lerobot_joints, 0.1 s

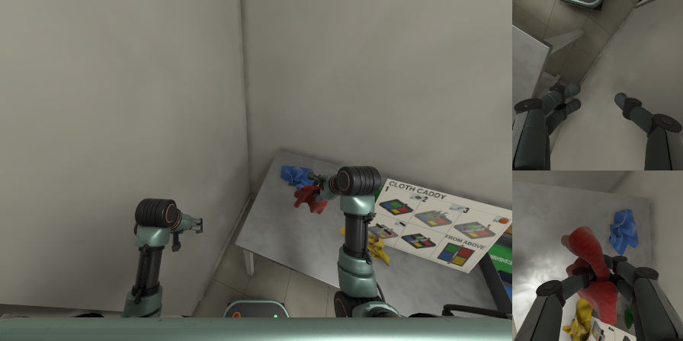R joints 7 1 129 6 -106 25, 495 -223 1091, 48 8 -87, 82 -39 42, 0, tips 0 -8 145, 12 9 146, -12 9 146. L joints -9 5 131 4 -109 -77, 384 249 996, 21 0 -98, -17 98 -3, 44, tips 0 31 145, 12 -30 147, -12 -30 146. Torso joints 858. Base. Head 0 49. Camera 131 0 1617, 66 0 -75, 0 -100 0
{"right_j1.pos": 6.7, "right_j2.pos": 1.4, "right_j3.pos": 128.7, "right_j4.pos": 5.9, "right_j5.pos": -106.3, "right_j6.pos": 25.1, "right_grip.pos": 0, "right_thumb_x.pos": 0.0, "right_thumb_y.pos": -7.7, "right_thumb_z.pos": 145.0, "right_index_x.pos": 11.5, "right_index_y.pos": 8.7, "right_index_z.pos": 146.4, "right_middle_x.pos": -11.5, "right_middle_y.pos": 9.3, "right_middle_z.pos": 146.3, "left_j1.pos": -9.3, "left_j2.pos": 4.5, "left_j3.pos": 130.7, "left_j4.pos": 4.3, "left_j5.pos": -109.2, "left_j6.pos": -76.9, "left_grip.pos": 35, "left_thumb_x.pos": 0.0, "left_thumb_y.pos": 31.2, "left_thumb_z.pos": 145.4, "left_index_x.pos": 11.5, "left_index_y.pos": -30.0, "left_index_z.pos": 146.5, "left_middle_x.pos": -11.5, "left_middle_y.pos": -29.8, "left_middle_z.pos": 146.5, "t1.pos": 857.8, "forward.pos": 0.0, "left.pos": 0.0, "turn_left.pos": 0.0, "pan.pos": 0.0, "tilt.pos": 48.6}

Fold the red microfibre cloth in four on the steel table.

{"right_j1.pos": 6.4, "right_j2.pos": 1.3, "right_j3.pos": 128.5, "right_j4.pos": 5.7, "right_j5.pos": -105.8, "right_j6.pos": 25.0, "right_grip.pos": 0, "right_thumb_x.pos": 0.0, "right_thumb_y.pos": 11.8, "right_thumb_z.pos": 133.7, "right_index_x.pos": 11.5, "right_index_y.pos": -7.6, "right_index_z.pos": 139.1, "right_middle_x.pos": -11.5, "right_middle_y.pos": -6.7, "right_middle_z.pos": 138.8, "left_j1.pos": -9.5, "left_j2.pos": 4.5, "left_j3.pos": 130.3, "left_j4.pos": 4.3, "left_j5.pos": -108.6, "left_j6.pos": -76.9, "left_grip.pos": 35, "left_thumb_x.pos": 0.0, "left_thumb_y.pos": 31.5, "left_thumb_z.pos": 145.3, "left_index_x.pos": 11.5, "left_index_y.pos": -30.1, "left_index_z.pos": 146.5, "left_middle_x.pos": -11.5, "left_middle_y.pos": -30.0, "left_middle_z.pos": 146.4, "t1.pos": 861.3, "forward.pos": 0.0, "left.pos": -0.1, "turn_left.pos": 0.0, "pan.pos": 0.0, "tilt.pos": 48.6}
